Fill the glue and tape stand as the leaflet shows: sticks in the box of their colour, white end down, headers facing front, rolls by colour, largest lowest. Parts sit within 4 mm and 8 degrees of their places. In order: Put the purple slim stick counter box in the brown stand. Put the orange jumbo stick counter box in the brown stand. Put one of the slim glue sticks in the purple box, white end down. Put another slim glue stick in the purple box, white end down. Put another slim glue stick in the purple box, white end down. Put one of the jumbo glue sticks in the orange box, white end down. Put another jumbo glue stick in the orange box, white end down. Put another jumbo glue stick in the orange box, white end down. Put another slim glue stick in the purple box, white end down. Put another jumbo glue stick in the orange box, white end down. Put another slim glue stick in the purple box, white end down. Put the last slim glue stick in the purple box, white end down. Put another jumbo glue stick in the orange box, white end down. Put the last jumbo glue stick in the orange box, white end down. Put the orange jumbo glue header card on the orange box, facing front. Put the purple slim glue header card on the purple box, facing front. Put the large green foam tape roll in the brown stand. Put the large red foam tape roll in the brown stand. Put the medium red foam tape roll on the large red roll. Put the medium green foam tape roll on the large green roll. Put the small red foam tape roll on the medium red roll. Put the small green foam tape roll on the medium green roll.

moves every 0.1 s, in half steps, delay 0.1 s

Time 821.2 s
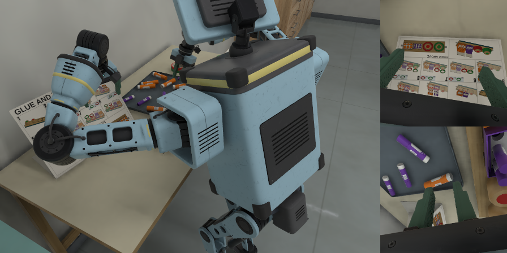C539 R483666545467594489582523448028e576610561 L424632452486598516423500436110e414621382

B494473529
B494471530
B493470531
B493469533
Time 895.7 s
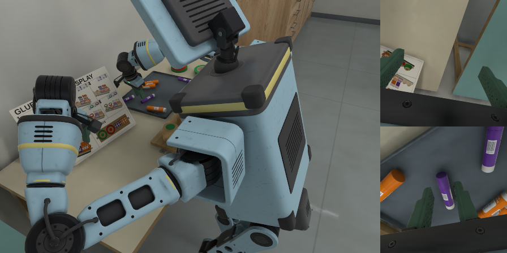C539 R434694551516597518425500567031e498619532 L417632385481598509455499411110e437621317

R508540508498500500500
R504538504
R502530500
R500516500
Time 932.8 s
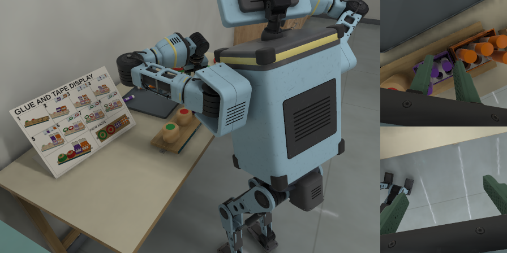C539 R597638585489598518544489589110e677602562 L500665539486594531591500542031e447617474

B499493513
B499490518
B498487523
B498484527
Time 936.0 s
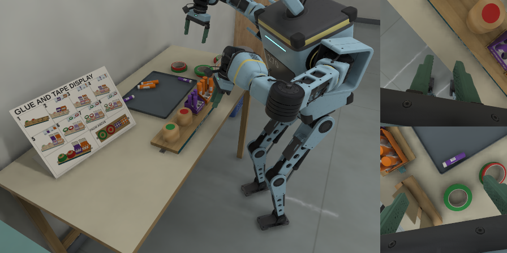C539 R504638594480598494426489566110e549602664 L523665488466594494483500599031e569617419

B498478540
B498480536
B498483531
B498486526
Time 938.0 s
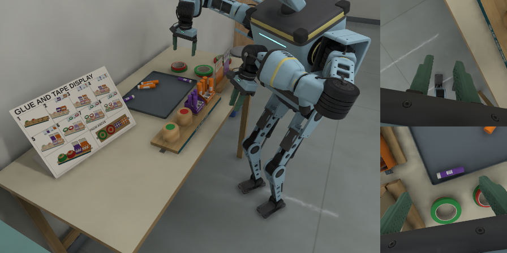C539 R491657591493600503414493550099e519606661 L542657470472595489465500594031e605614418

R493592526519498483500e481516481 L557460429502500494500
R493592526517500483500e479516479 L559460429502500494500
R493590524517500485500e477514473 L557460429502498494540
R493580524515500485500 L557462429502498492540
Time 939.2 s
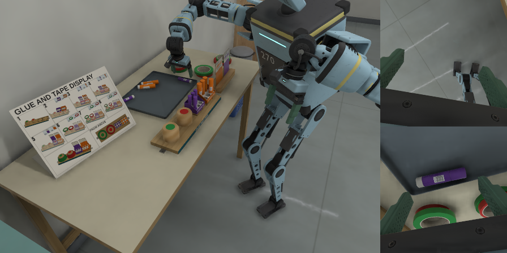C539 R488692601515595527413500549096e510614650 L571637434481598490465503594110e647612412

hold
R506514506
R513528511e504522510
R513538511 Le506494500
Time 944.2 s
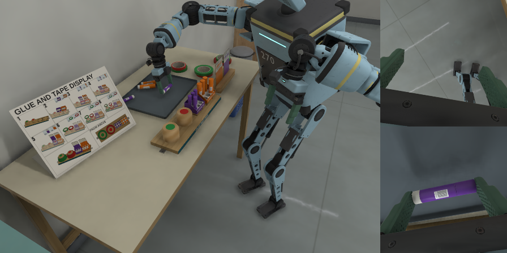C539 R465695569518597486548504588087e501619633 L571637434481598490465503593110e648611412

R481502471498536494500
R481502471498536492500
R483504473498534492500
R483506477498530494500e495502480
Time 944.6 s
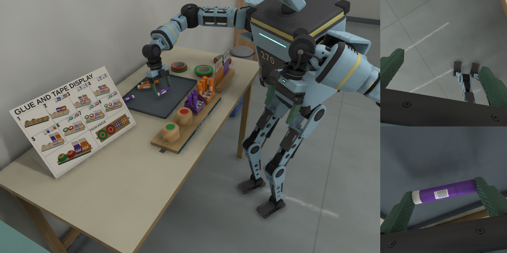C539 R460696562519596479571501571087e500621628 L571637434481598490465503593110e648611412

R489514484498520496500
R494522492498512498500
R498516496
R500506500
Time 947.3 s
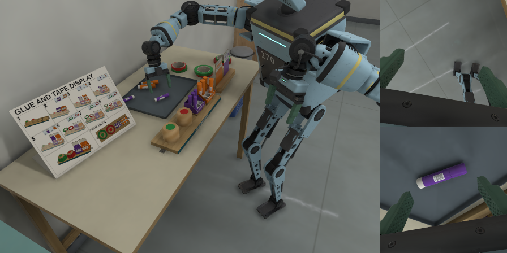C539 R458691561513596475589500545091e500617629 L571637434481598490465503593110e648611412

R508500506502538504497
R510502506502538504500
R510500504500538504497
R508500506500538504500
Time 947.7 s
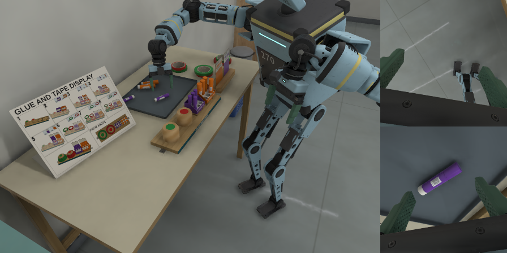C539 R461691563503597475598502518085e502615634 L571637434481598490465503593110e648611412

R508500506500538504497e509484518
R508500506498538504500e509484518
R508500506496538504497e509492520
R508502506496538504500e509496520
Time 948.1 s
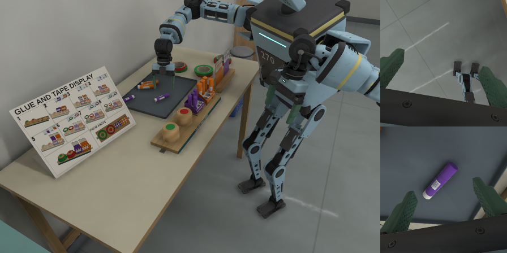C539 R463691564493596474599505489079e504612638 L571638434482598490465503593110e648611412

R508500506494538504497e509494518
R510502506494538504500e509500518
R508502506494538504497e509512522
R508500504492538502500
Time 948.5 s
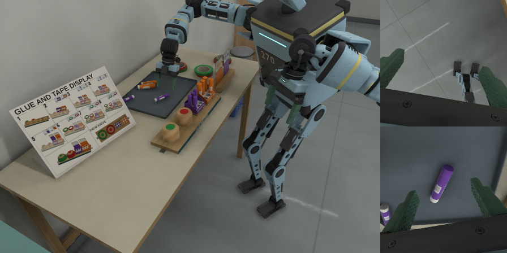C539 R465692565482595474592506460073e506612642 L571637434481598490465503593110e648611412

R508500506490538502497
R508498506488536505500
R510500506490536504497
R508500504490534502500
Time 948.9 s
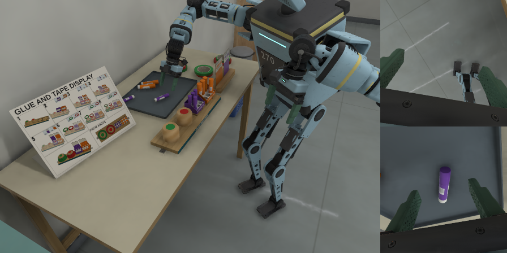C539 R467692566473592473577504436067e508614647 L571637434481598490465503593110e648611412

R506500504490530502497
R506502504492524502500
R504500502494516502497
hold
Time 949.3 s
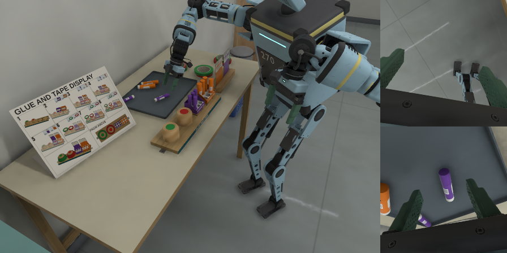C539 R468692567466590474562501421061e509616649 L571637434481598490465503593110e648611412

R500500500498502500497
hold
R500500500500500500497
hold
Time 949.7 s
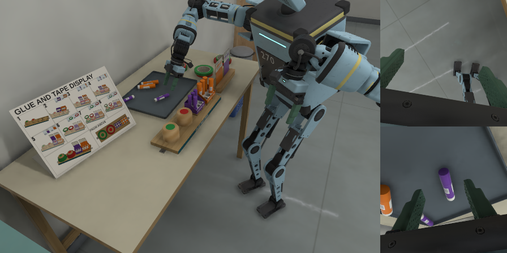C539 R468692567465590474560500420055e509616650 L571637434481598490465503593110e648611412

R500500500500500500497
hold
R500500500500500500497
hold
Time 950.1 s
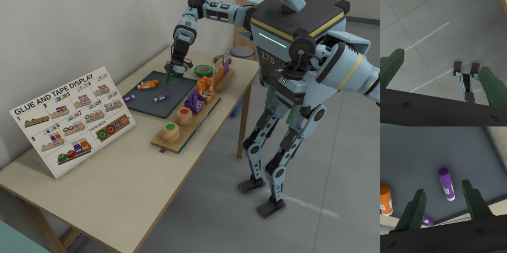C539 R468692567465590474560500420049e509616650 L571637434481598490465503593110e648611412

R500500500500500500497
hold
R500500500500500500497
hold
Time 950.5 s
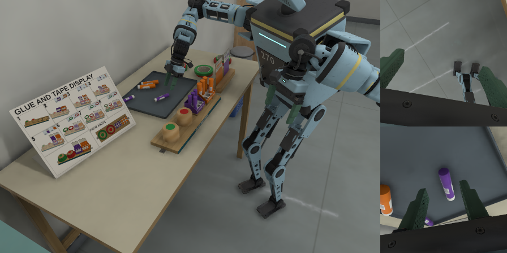C539 R468692567465590474560500420043e509616650 L571637434481598490465503593110e648611412

R500500500500500500497
hold
R500500500500500500497
hold
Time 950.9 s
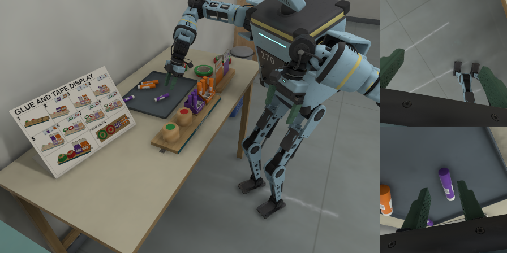C539 R468692567465590474560500420037e509616650 L571637434481598490465503593110e648611412

R500500500500500500497
hold
R500500500500500500496
R498504498498500504500
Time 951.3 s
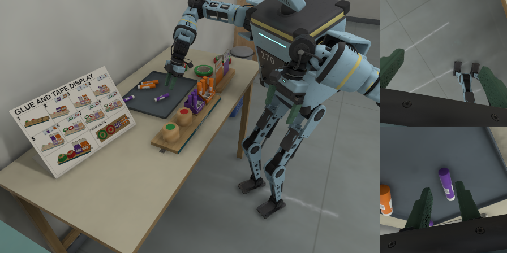C539 R468692567465590474560500420030e509616650 L571637434481598490465503593110e648611412

R496506496494500508500
R494510492490500510500
R492510490489500515500
R492510490489500515500
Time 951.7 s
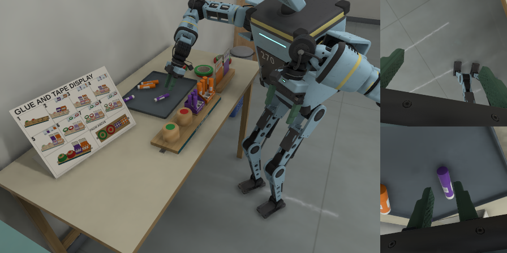C539 R467693566459586469560500420030e510618650 L571637434481598490465503593110e648611412

R492510490489500515500
R494518492489500515500e502514502
R494526492491500512500
R496530494494500506500
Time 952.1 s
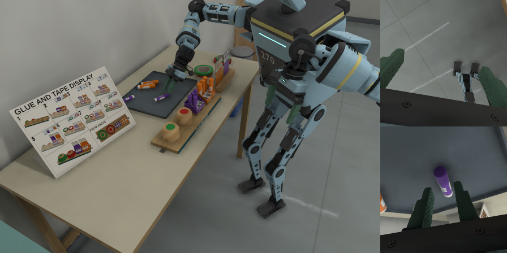C539 R465697564450578463560500420030e510621651 L571637434481598490465503593110e648611412

R500534498
R500522500
hold
hold
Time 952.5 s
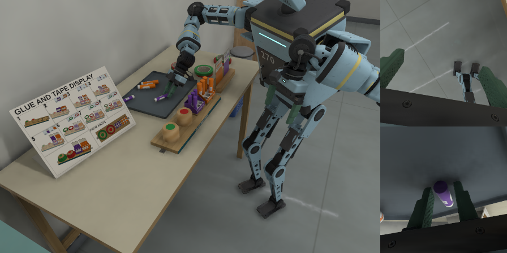C539 R465702564449577462560500420030e510625650 L571637434482598490465503593110e648611412

R500500502500500500496
hold
R500500500500500500496
hold
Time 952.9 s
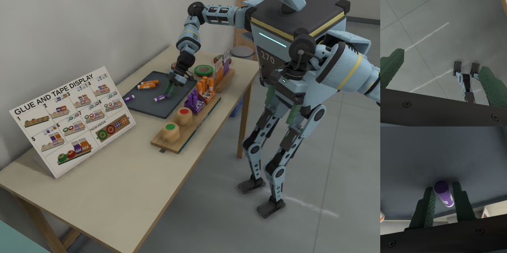C539 R465702564449577462560500420024e510625650 L571637434481598490465503593110e648611412

R500500500500500500496
hold
R500500500500500500496
hold
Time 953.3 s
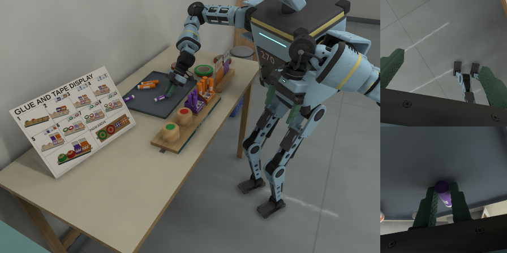C539 R465702564449577462560500420018e510625650 L571637434481598490465503593110e648611412

hold
R500500500500500500496
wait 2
R500480500
R500456500
R504430496504494504500
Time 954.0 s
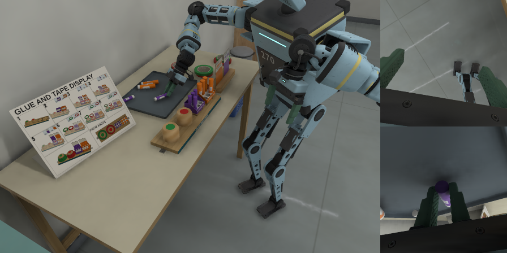C539 R465699564449577462560500420017e510624651 L571637434482598490465503593110e648611412

R510416492510486510500e506462510
R515414487517480513500e502456502
R521416481519476515500
R523422481521474517500
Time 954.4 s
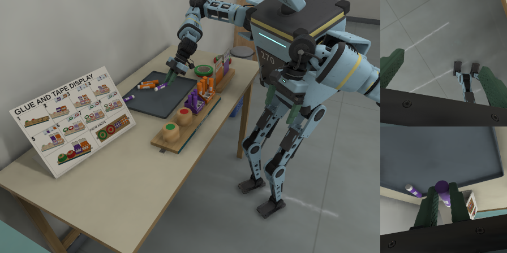C539 R468682562447576462568512428017e511617653 L571638434482598490465503593110e648611412

R523424481523474517500
R523434481523474517500
R521440481523474515500
R523446481521474515500
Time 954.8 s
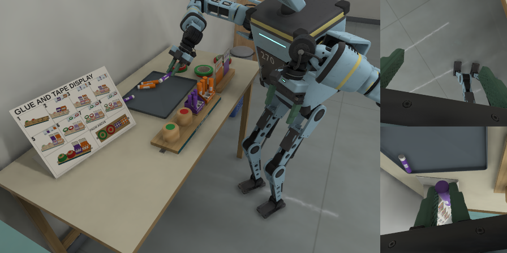C539 R473666558445575464578532447017e511610652 L571637434481598490465503593110e648611412

R523450481521474517500e495462480
R523456481523476517500
R523460479523476515500
R523468481523474515500
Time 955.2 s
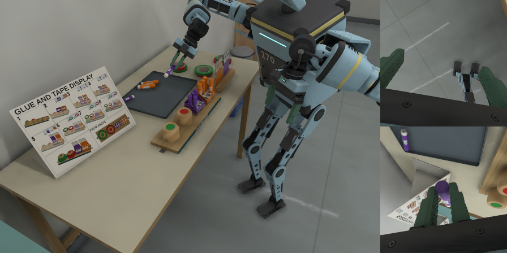C539 R478655553442574466581549469017e510602648 L571637434481598490465503593110e648611412

R523470481523474515500
R523474481523474515500
R523478481523476515500
R523482481523476515500
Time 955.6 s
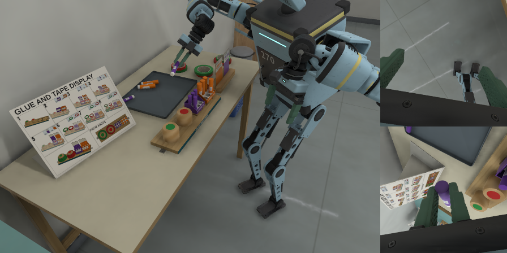C539 R484649549440573467578562495017e509596642 L571637434482598490465503593110e648611412

R525486481525474515500
R525490481525474515500
R523494481525476515500e498468464
R523498481525476515500e500466462
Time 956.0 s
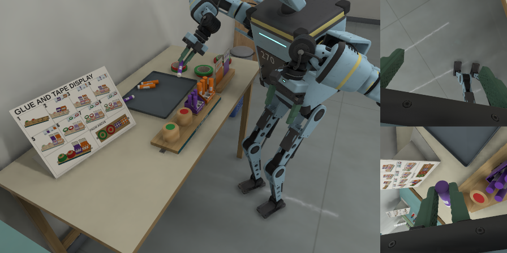C539 R489647545438572469569569522017e509590636 L571637434482598490465503593110e648611412

R525498481525476513500
R525500481525474513500
R525502481525474515500
R523504481525476515500
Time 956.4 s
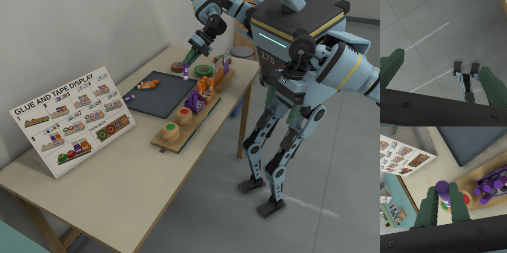C539 R494646541436571471555569547017e509584627 L571637434481598490465503593110e648611412

R523504481525476513500
R525508481525476513500
R525510481525476513500
R525510481525476513500
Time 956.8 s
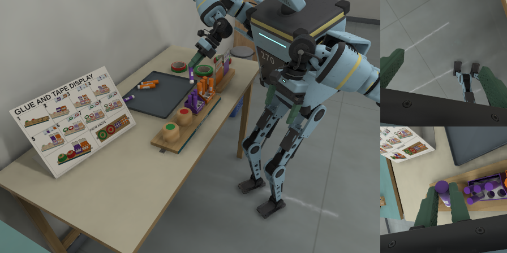C539 R500648537434570472537563569017e509579618 L571637434481598490465503593110e648611412

R525512481527476513500
R525514481527476513500e511480443
R525516481527476513500
R525518481527476513500
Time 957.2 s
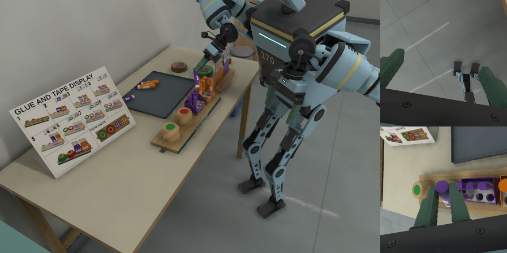C539 R505651533432568474517550585017e510575606 L571637434482598490465503593110e648611412

R523522481527476513500
R523524481525476513500
R525526481527478513500
R525528483527478513500
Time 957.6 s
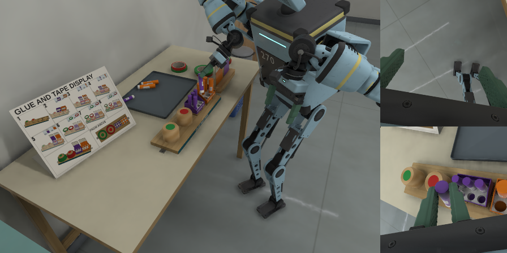C539 R510656529430566475496532595017e512574593 L571637434482598490465503593110e648611412

R525530483527478513500
R523536483527478511500
R515540487527478511500
R488546503520482509500
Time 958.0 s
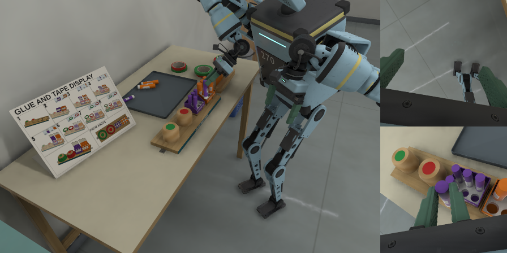C539 R515663525428565477478510597017e516575579 L571637434482598490465503593110e648611412

R461552516514488505500e488522495
R457542520e482518511
R467526518502498500500e475524523
R482510511e481518521
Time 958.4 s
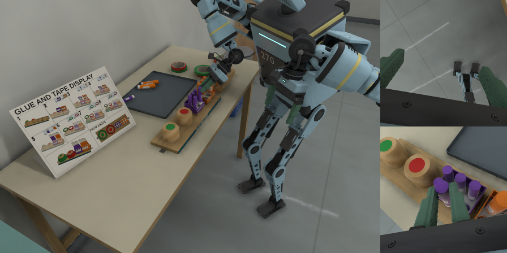C539 R508672528427565477470500596017e514579576 L571637434481598490465503594110e648611412

Re492510508
hold
hold
R500506500500500502500e494510498
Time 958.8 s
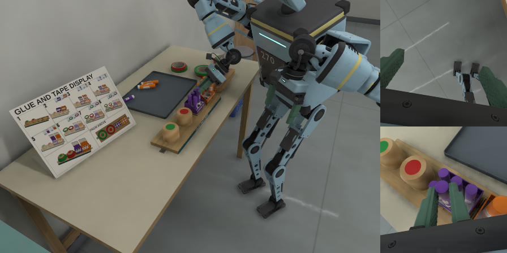C539 R506673529427564477470500595017e512582579 L571637434481598490465503593110e648611412

R498512502e490520498
R498514502e486526503
R500510502e486522507
R500508500e492514502
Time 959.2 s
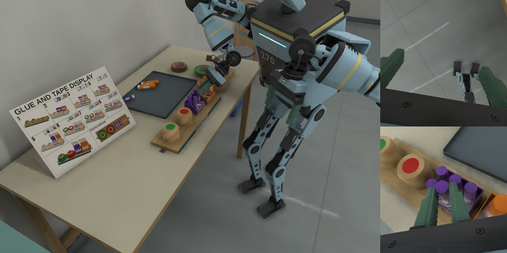C539 R506675529426564477470500595017e510586579 L571637434481598490465503593110e648611412

R500508500e492512496
R500504498
R502510500
R500508500
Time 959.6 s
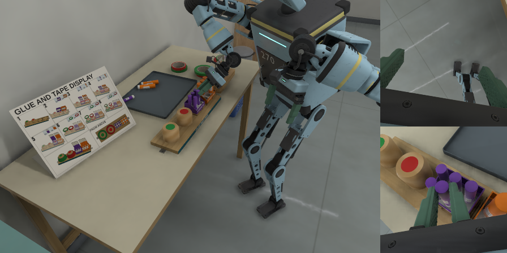C539 R506677529426564477470500595017e508588579 L571637434481598490465503593110e648611412

hold
hold
hold
R500506500e494510500
R500514500e488522505
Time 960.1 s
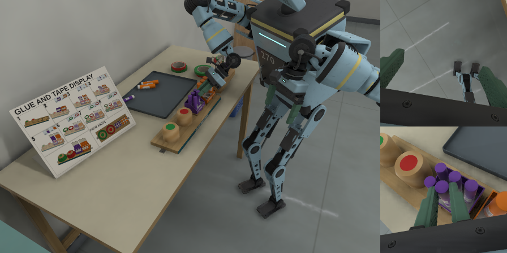C539 R506678529426564477470500595017e508589579 L571637434481598490465503593110e648611412

R500516500e488530503
R500512500e488526507
R502510500
R500506500500500500510
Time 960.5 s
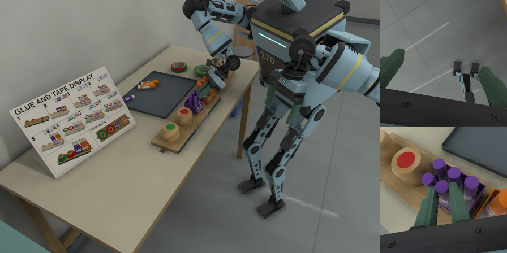C539 R506681529426564478470499595017e506595579 L571637434482598490465503593110e648611412

R500506502500500500506
R500500500
R500500500500500500500
hold
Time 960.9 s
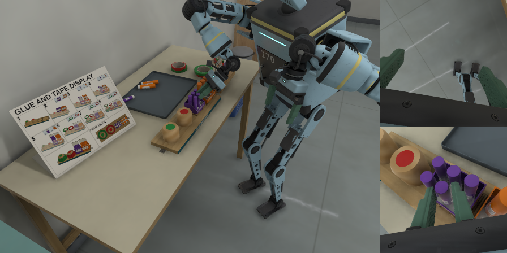C539 R506682529426564477470500595023e505596579 L571637434482598490465503593110e648610412

hold
R506480502
R510460506500500500503
R503446512504500500500
R485446519508498498500
